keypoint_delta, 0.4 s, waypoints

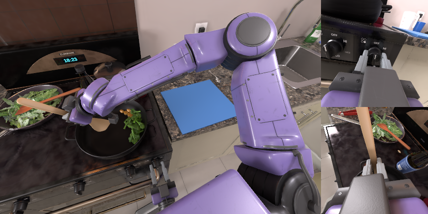R -303 363 275, -79 59 20, 4 -27 96, 16. L -14 598 176, -28 0 96, 96 -1 28, 37. Base. Head -26 50. Camera 1445, 0 77 64, 100 0 0

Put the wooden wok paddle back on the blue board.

R500500500501495515500504484 L500500500518497506481502495 B500500500 E500500
